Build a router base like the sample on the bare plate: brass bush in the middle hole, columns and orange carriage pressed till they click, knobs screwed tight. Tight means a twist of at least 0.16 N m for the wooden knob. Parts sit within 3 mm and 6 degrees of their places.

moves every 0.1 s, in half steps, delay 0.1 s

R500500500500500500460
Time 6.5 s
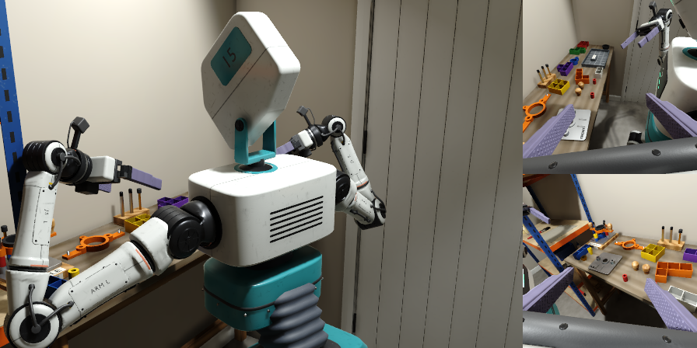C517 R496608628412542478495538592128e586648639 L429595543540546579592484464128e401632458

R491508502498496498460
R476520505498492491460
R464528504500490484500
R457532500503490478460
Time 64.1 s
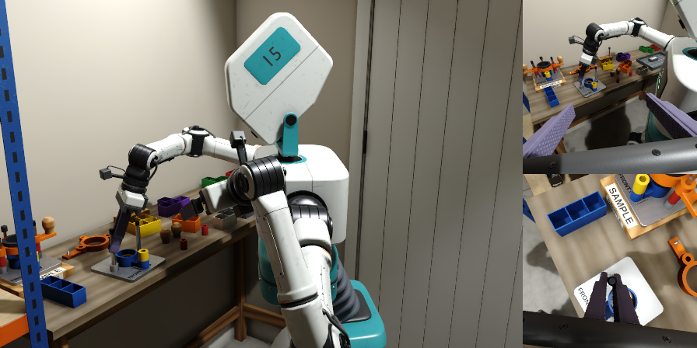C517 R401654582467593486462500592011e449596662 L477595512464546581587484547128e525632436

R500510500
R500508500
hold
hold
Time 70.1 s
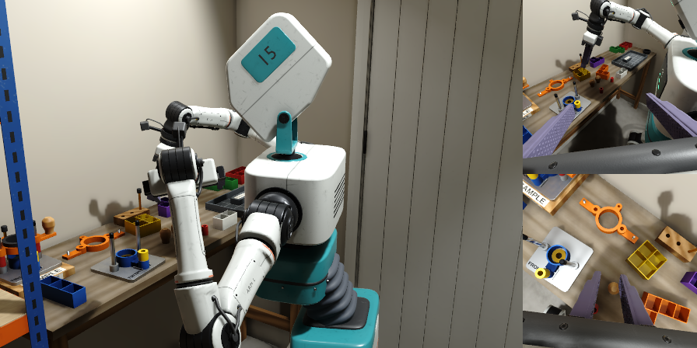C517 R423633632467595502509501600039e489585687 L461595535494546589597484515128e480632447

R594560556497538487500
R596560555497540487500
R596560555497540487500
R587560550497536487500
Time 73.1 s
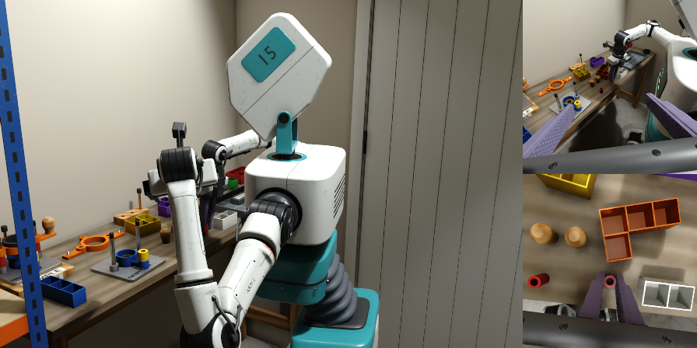C517 R456665651485598510555500583020e512600704 L461595535494546589597484516128e480632447

R488402489500494500500
R468406468500484500500e461452473
R445422442500472500500e436454459
R427444424500462500500e418464445
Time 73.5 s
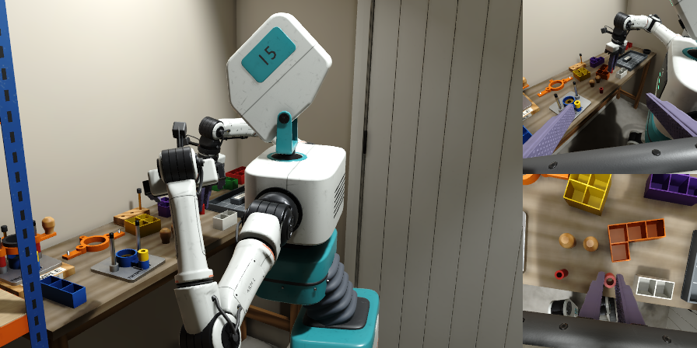C517 R453646648484598509550500586020e508591701 L461595535494546588597484516128e480632447

R417462414500456500500e414474435
R414470409500456502500
R414472409500456502500
R414472409500454502500
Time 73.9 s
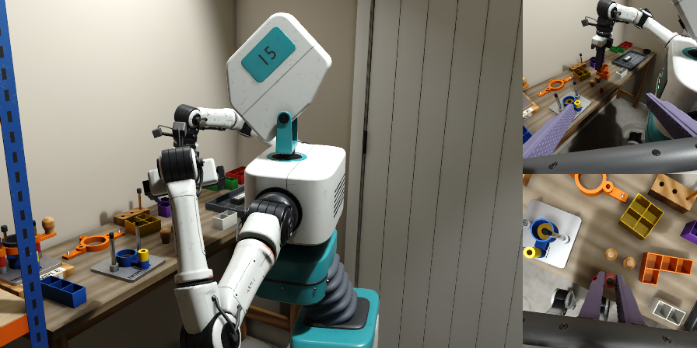C517 R436635630484599504522499598020e490585687 L461595535494546588597484516128e480632447

R416472411499456504500
R425478424499462504500
R438488439500468502500
R460510460500480502500
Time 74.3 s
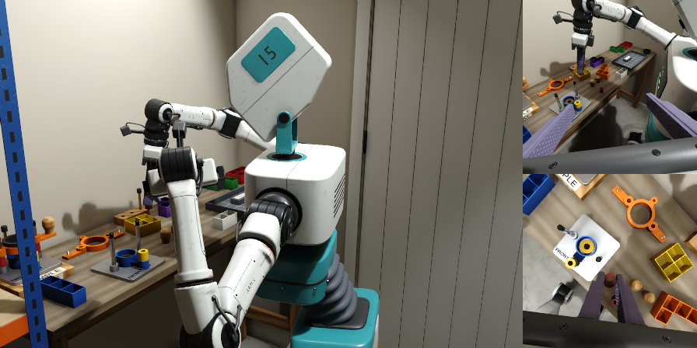C517 R419629611483599499490499599020e476582668 L461595535494546588597484516128e480632447

R478528481499490504500
R491530494
R498522500
R500512502
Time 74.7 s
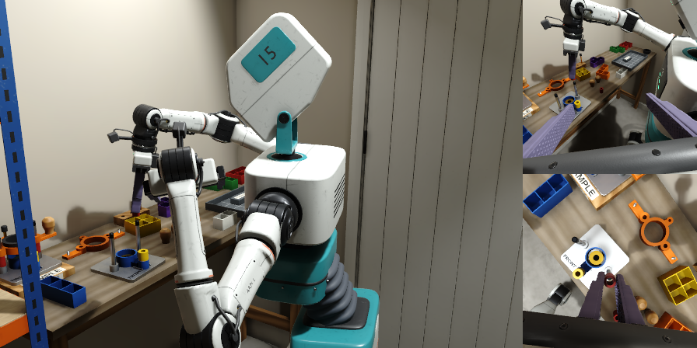C517 R413633605482598497479499598020e472585663 L461595535494546588597484516128e480632447

R500504502
hold
hold
R502502500
R504504501498500498500
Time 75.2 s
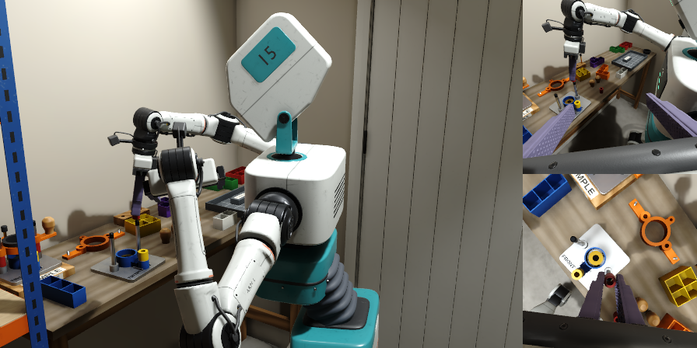C517 R413635605482598497480499598020e472585663 L461595535494546589597484516128e480632447

R502506500
R500506500
R500508500
R500510500
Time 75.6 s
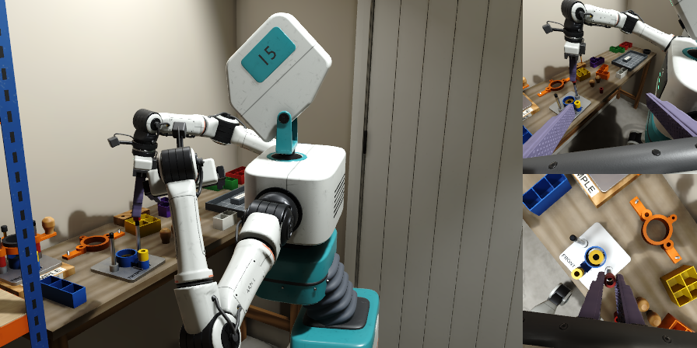C517 R413636605483599496479500598020e472586664 L461595535494546589597484516128e480632447

R500510500
R500510500
R500510500
R500508500
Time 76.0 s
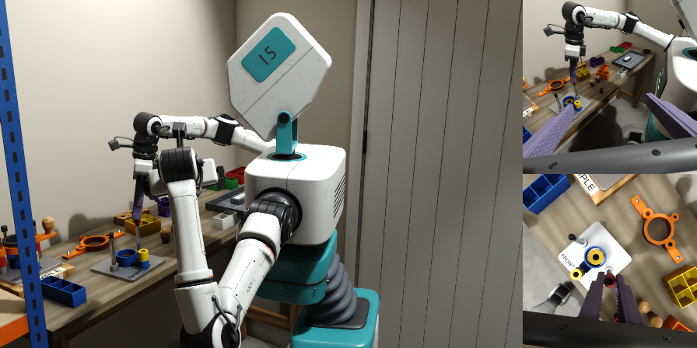C517 R413638605483598496480500598020e472587664 L461595535494546589597484516128e480632447

hold
hold
hold
R500518500
R500538500
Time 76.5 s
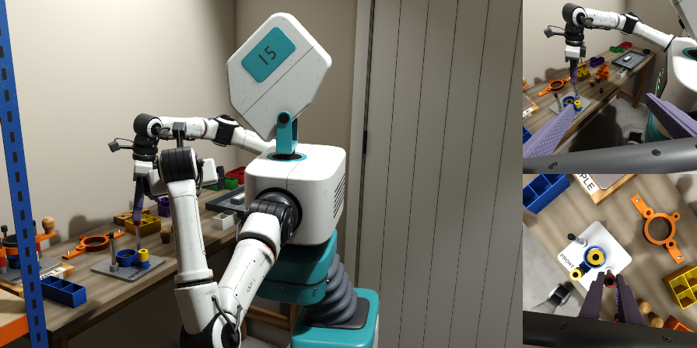C517 R413639605483599496480500598020e472588664 L461595535494546589597484516128e480632447

R500554500
R500560500
R500560500
R500554500
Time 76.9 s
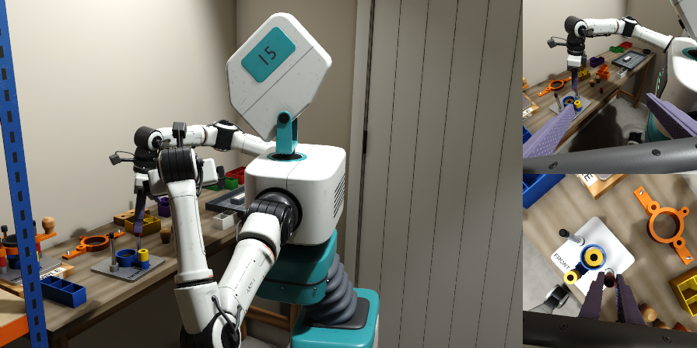C517 R413650605483599496479500598020e471593666 L461595535494546589597484516128e480632447

R500540500
R500526500
R500512500
R500504500500500500512
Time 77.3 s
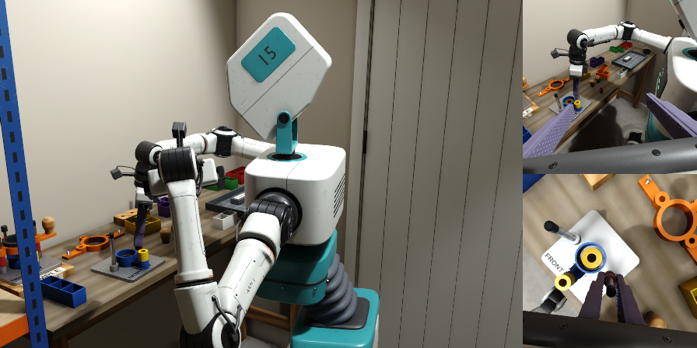C517 R413659605483598496479500598020e471597667 L461595535494546589597484516128e480632447

hold
hold
hold
hold
hold
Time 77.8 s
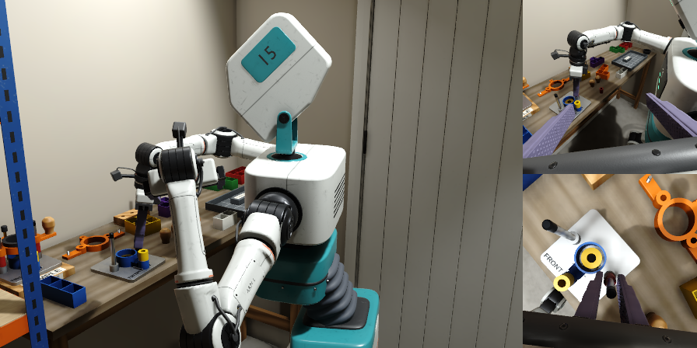C517 R413659605483598496479500598032e471598667 L461595535494546589597484516128e480632447

hold
hold
R500478500
R502450500
R502422500
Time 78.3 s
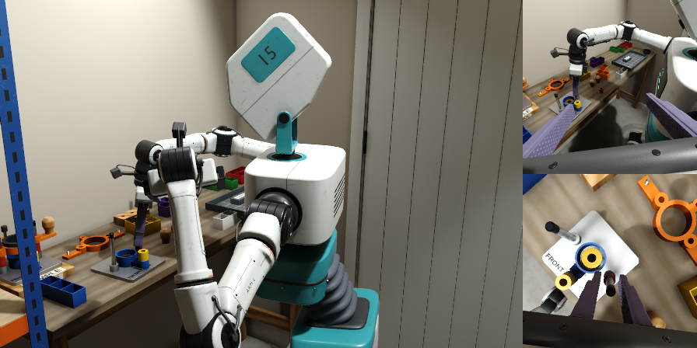C517 R413656605483598496480500598032e471597667 L461595535494546589597484516128e480632447

R502406500500500500507
R513416507500502502500
R529442517501502504500
R549484530500504508500
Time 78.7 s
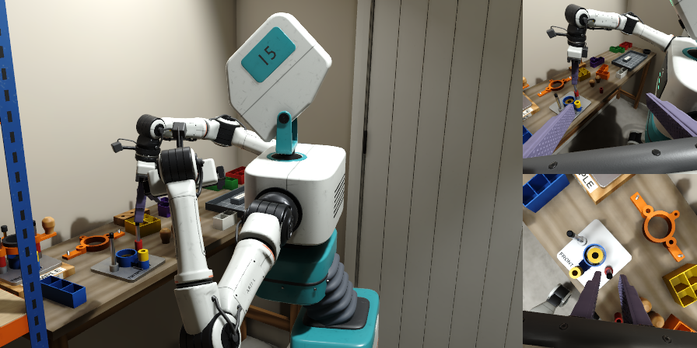C517 R415638606482598496480500598034e473588666 L461595535494546589597484515128e480632447

R565524539498508510500
R578552546497510512500e557520585
R583566550499510512500
R582568547500508510500
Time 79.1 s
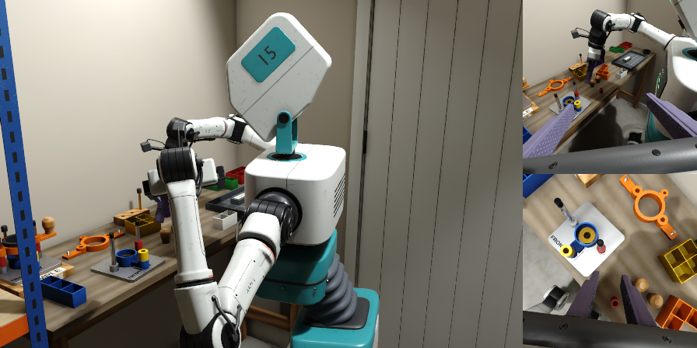C517 R430644615473596497486500599039e482589681 L461595535494546589597484515128e480632447

R571566541498506508500
R546556525499504504500
R522546511500502502500
R508526502
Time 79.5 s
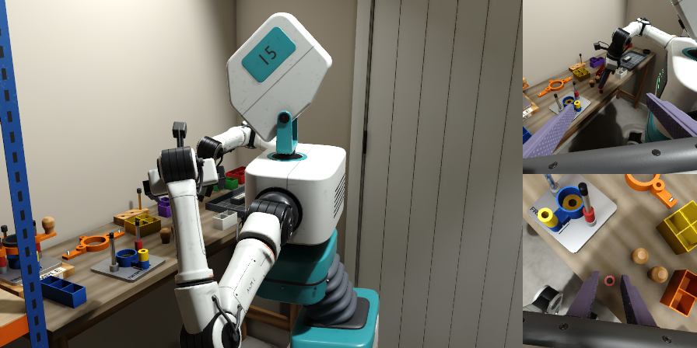C517 R443657623467594497490500600039e494596694 L461595535494546589597484515128e480632447

R502508500
hold
hold
R500514500
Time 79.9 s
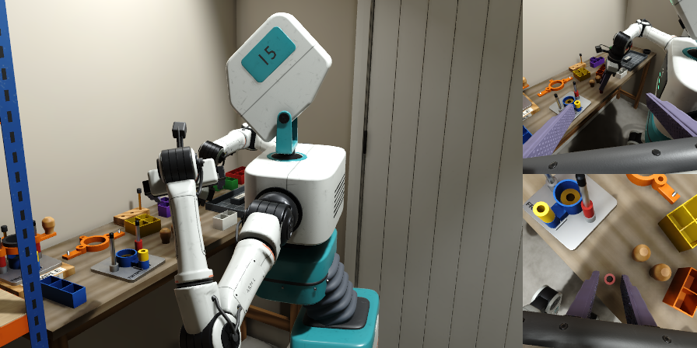C517 R443660623467594497491500600039e494598694 L461595535494546589597484516128e480632447

R500526500
R500530502500500498500
R500526502
R498516500
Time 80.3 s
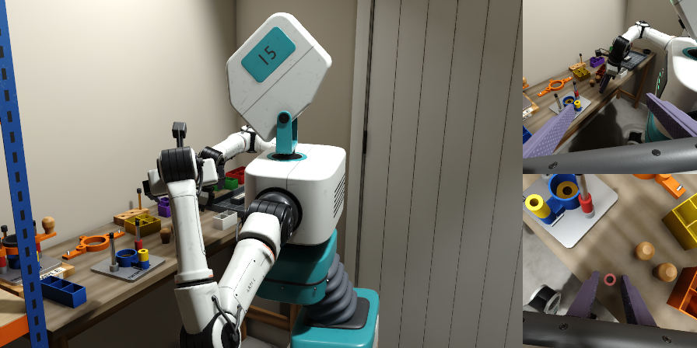C517 R443665623468595497491500600039e494601694 L461595535494546589597484516128e480632447

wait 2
R500498500500500500461
hold
R500500500
hold
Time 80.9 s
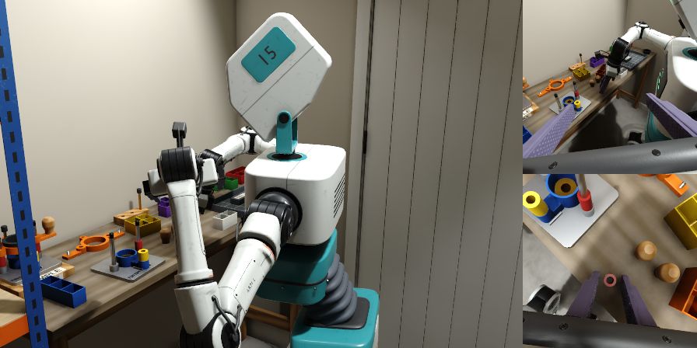C517 R443666623468595497491500600039e494602694 L461595535494546589597484516128e480632447

hold
hold
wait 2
R500478500
R500450500
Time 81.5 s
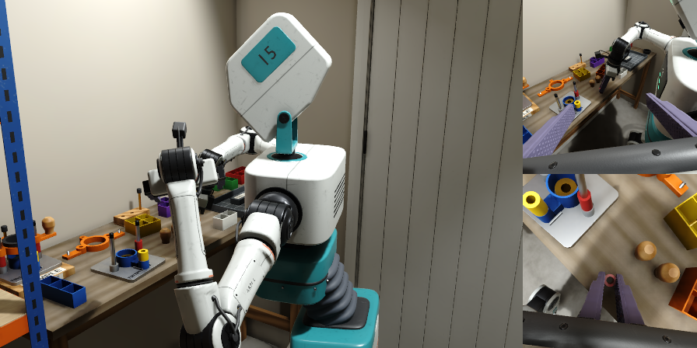C517 R443666623468595497491500600018e494602694 L461595535494546589597484516128e480632447

R500420500e505454497
R495400497500498500500e504444493
R482396481500492500500
R463406463500486500500
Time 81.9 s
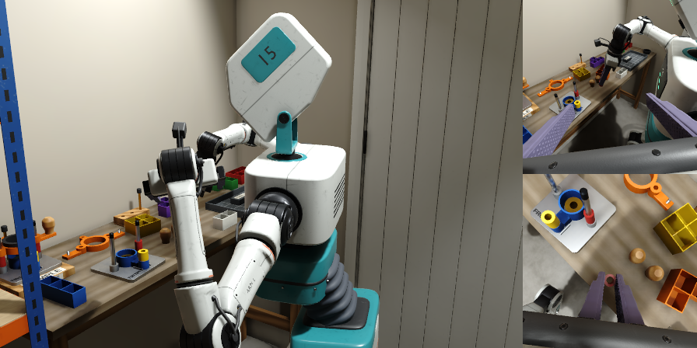C517 R443650623467594497490500600018e495593693 L461595535494546589597484515128e480632447

R438432441500476500500
R419458422500468500500
R411474414500464502500
R409478412500462502500
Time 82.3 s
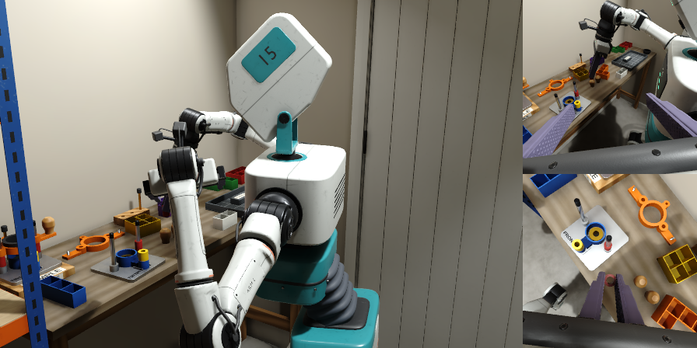C517 R430634611470595492473500596018e484586682 L461595535494546588597484516128e480632447

R409480412500462502500
R411482414499464504500
R421486425499470504500
R436492440499476504500
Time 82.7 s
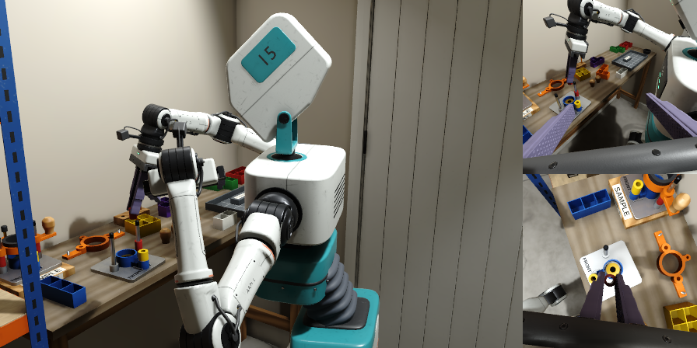C517 R411629592474595483447500585018e471585662 L461595535494546588597484516128e480632447

R457512462499484504500
R477532483500492502500
R491532494500496502500
R496522499
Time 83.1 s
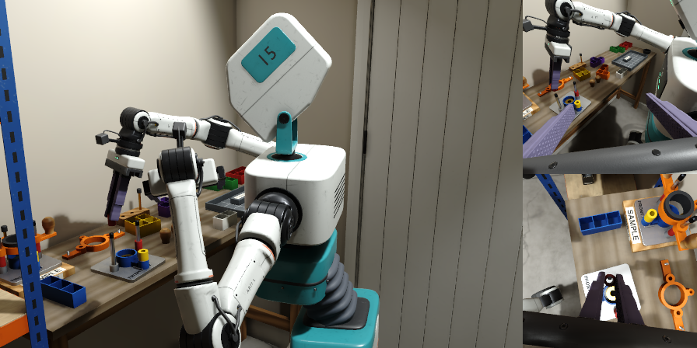C517 R402631582475595480437500577018e467587650 L461595535494546588597484516128e480632447

R500512502
hold
hold
hold
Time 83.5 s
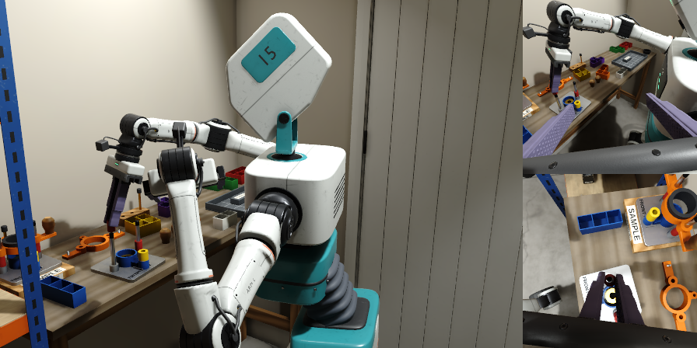C517 R401634582475594479436500577018e467589651 L461595535494546589597484516128e480632447

R498502498
R498506498
R498510500
R500512502
R500512502
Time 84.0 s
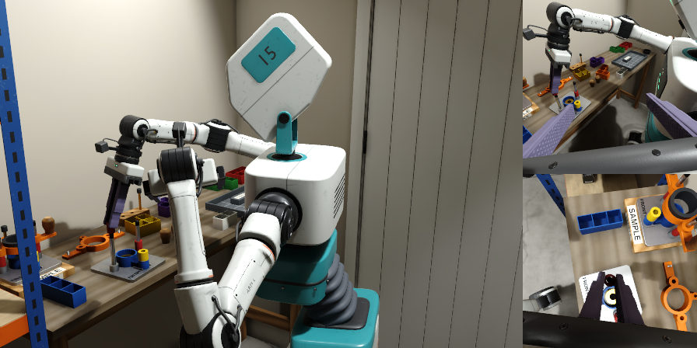C517 R401636582475594479436500577018e467589651 L461595535494546589597484516128e480632447

R500512500
R500510498
R500506500
R500502500
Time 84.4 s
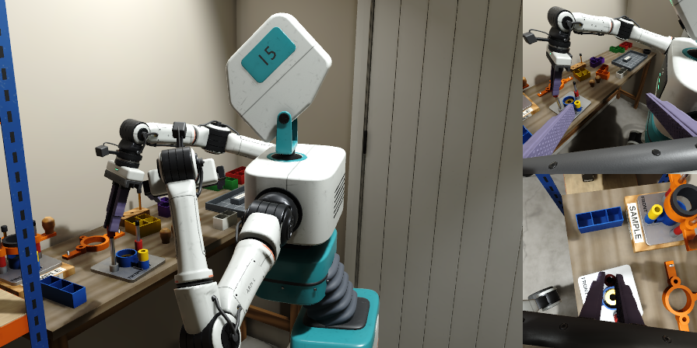C517 R401638582475594479436500577018e466591651 L461595535494546589597484516128e480632447

hold
hold
R500518500
R500540500
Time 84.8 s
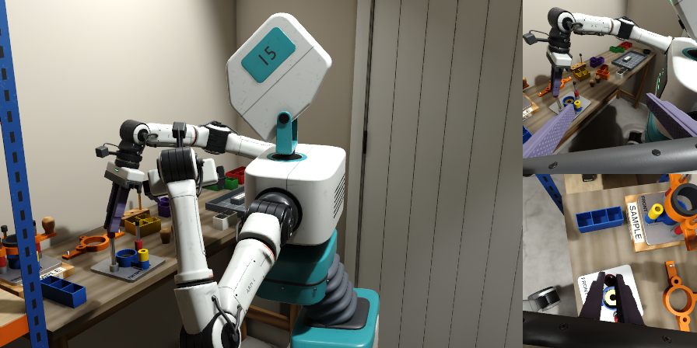C517 R401639582475594479436500577018e466591651 L461595535494546589597484516128e480632447

R500556500
R500560500
R500560500
R500554500
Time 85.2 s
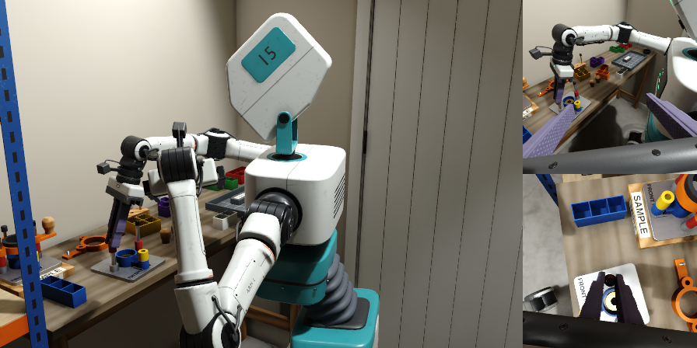C517 R401651582475595479436500577018e466596653 L461595535494546589597484516128e480632447

R500542500
R500526500
R500512500
R500504500500500500512
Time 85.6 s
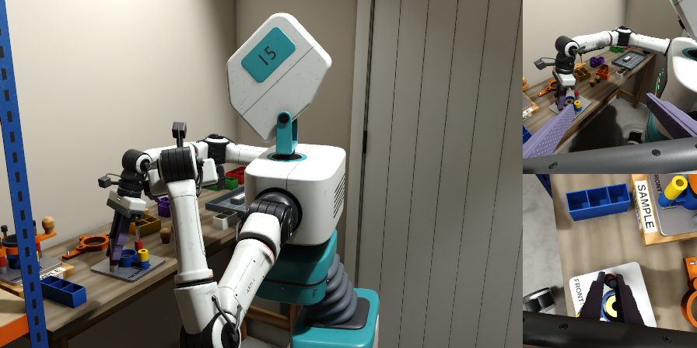C517 R401659582475594479436500577018e466601654 L461595535494546589597484516128e480632447

hold
hold
hold
hold
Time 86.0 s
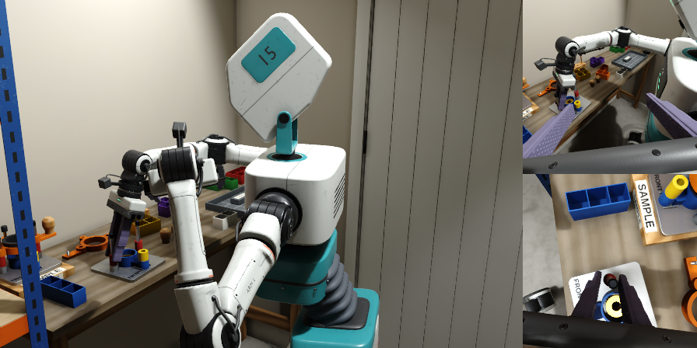C517 R401659582475594479436500577030e466601654 L461595535494546589597484516128e480632447

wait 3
R500478500
R500454500
R500426500
R500410502500500500540
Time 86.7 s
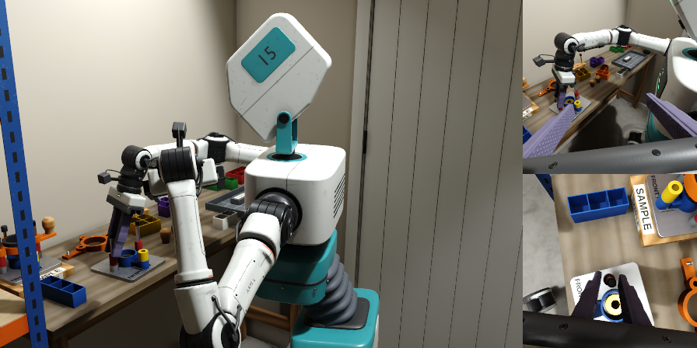C517 R401654582475594479436500577030e466599654 L461595535494546589597484516128e480632447

R493410515500504500540
R483424531500510500540
R467454556500518500540
R454484578500526502540
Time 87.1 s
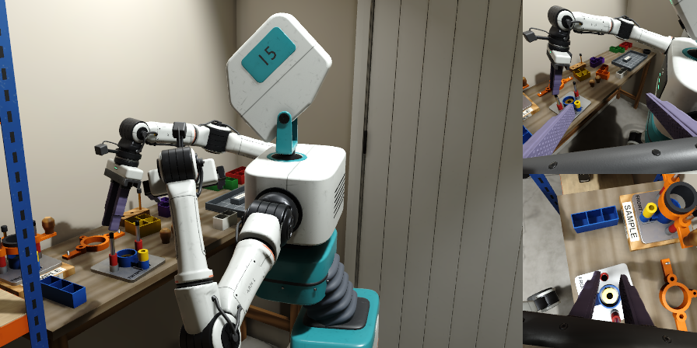C517 R399636585474594480439500579045e467590652 L461595535494546589597484516128e480632447

R444508594500530502535
R441522599500532502500
R440528603499534504500
R442530602499534504500
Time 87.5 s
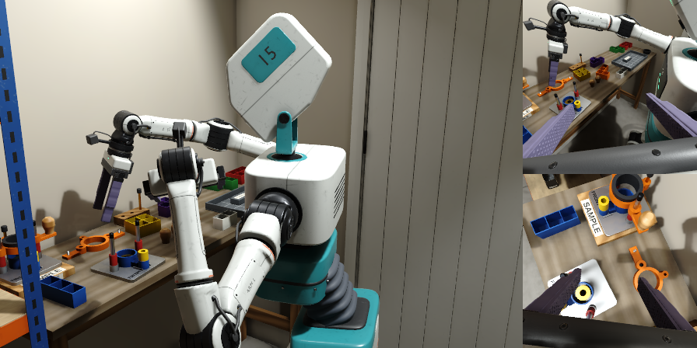C517 R388636604469594486457500590102e468590656 L461595535494546589597484516128e480632447

R446544592499530504500
R457562574500524502500
R473578547500516502500
R486584524500508502500
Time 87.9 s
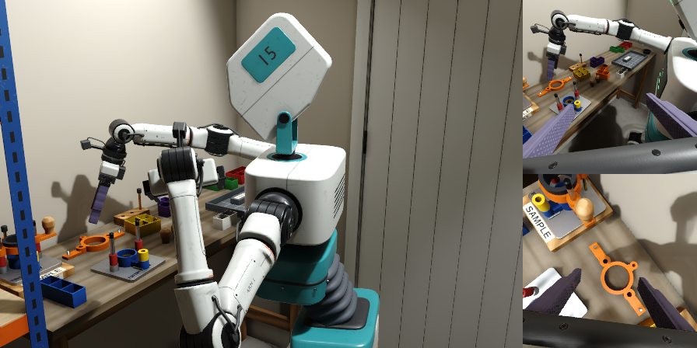C517 R376646624465593492479500598102e468595659 L461595535494546589597484516128e480632447

R494570509
R498548502
R500522498
hold
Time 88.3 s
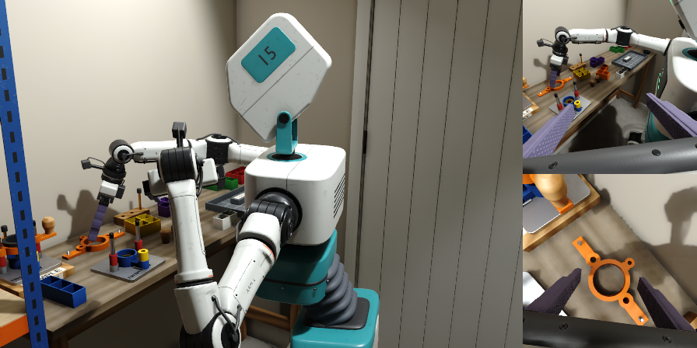C517 R374661627464593493482501598102e468603661 L461595535494546589597484516128e480632447

R500500498
hold
hold
hold
R500514500
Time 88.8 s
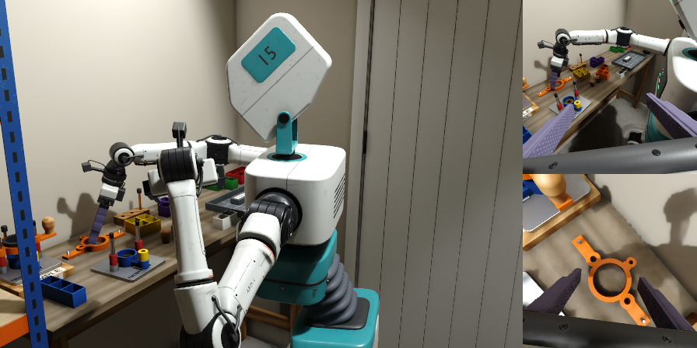C517 R375661627464593493482500598102e468603661 L461595535494546589597484516128e480632447

R500530502
R500536502
R502530502
R500516500502500500500
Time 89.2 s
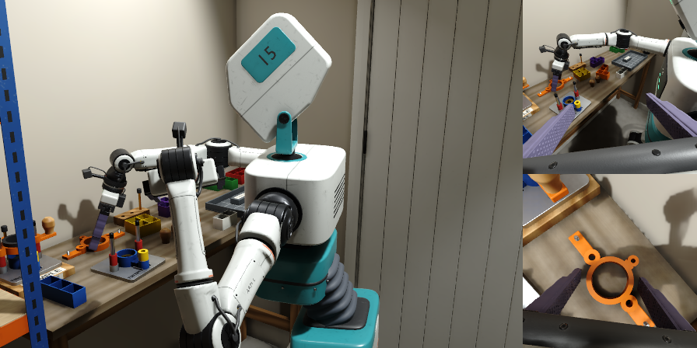C517 R375667627464593493482500598102e468606661 L461595535494546589597484516128e480632447

R500506500
hold
R500500500500500500460
R500500500500500500460
R500500500500500500460
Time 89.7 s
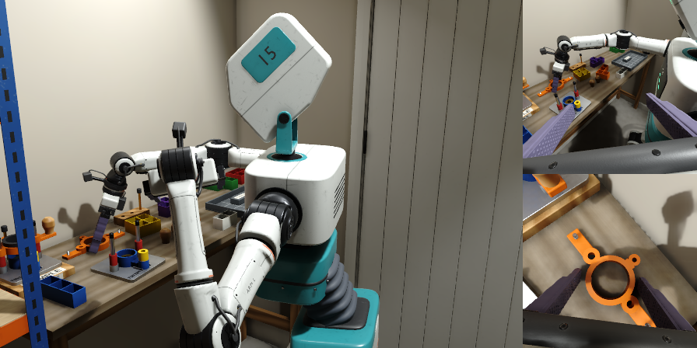C517 R375669627464593494482500598102e468607661 L461595535494546589597484516128e480632447

R500500500500500500460
R500500500500500500490
R500500500500500500490
R500500500500500500490
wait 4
R500480500
R500456500
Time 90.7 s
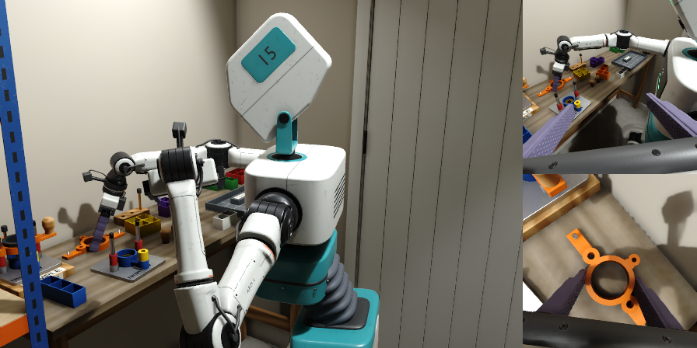C517 R375669627464593494482499598083e468607661 L461595535494546589597484516128e480632447

R500426500
R500406500
R500392500
R502386498
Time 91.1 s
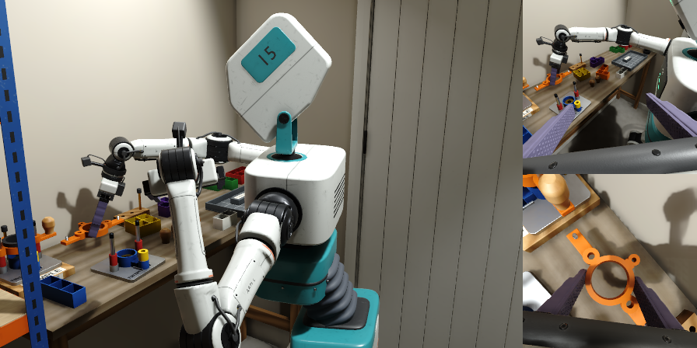C517 R375654628464593494482500598083e468600660 L461595535494546589597484515128e480632447

R508392492
R517404481500498500500
R535434463
R554462444500496500500
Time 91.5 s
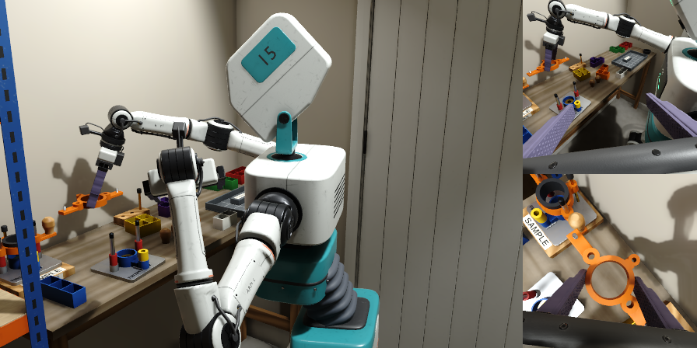C517 R377631626464593494481500598083e468588656 L461595535494546589597484515128e480632447

R569490430500494500500
R577504421498494500500
R580512418498494500500e510492519
R578514419498494498500
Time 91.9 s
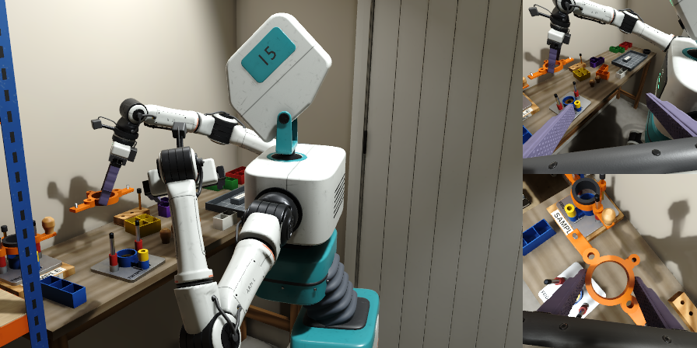C517 R391627611463593492478499598083e471585662 L461595535494546589597484515128e480632447

R569516430500494498500
R554518444
R532526466
R514536483498498498500
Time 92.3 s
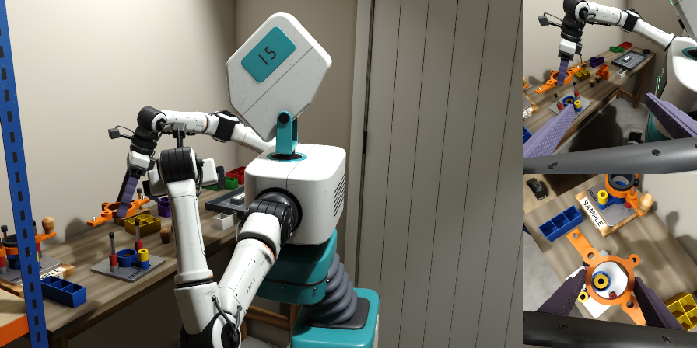C517 R405630596464593492475499597083e472584662 L461595535494546589597484515128e480632447

R503532495
R500520500
R500508500
hold
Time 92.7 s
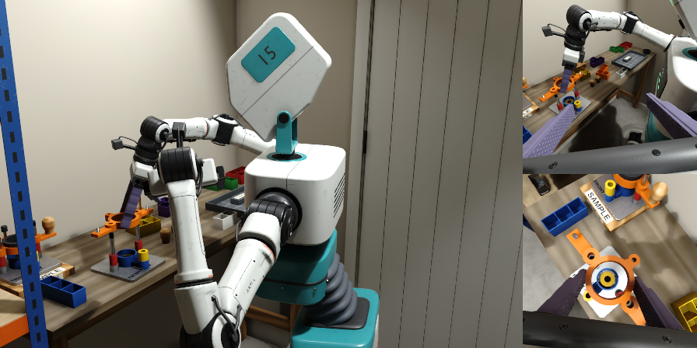C517 R407637594465593491474500597083e471587662 L461595535494546589597484516128e480632447

hold
hold
R500502500
R500506500
R502510500502498502500
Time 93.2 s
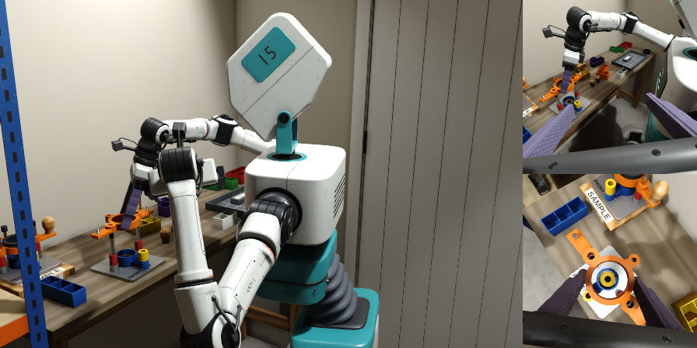C517 R407638594465593491474500597083e471587662 L461595535494546589597484516128e480632447

R502510500
R500510500500500500500
R500510500
R500510500
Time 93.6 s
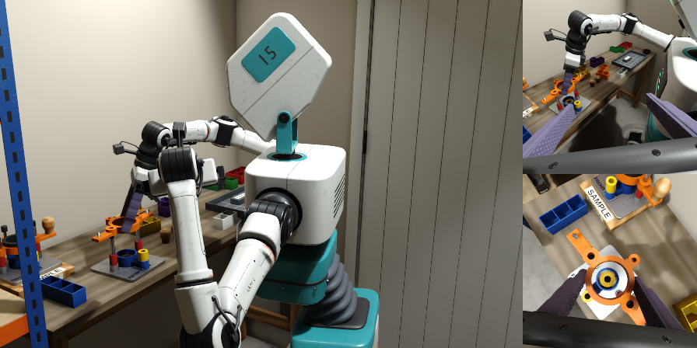C517 R407640594464593491473499596083e471588663 L461595535494546589597484516128e480632447

R500506500
hold
R500500500
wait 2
R500508500
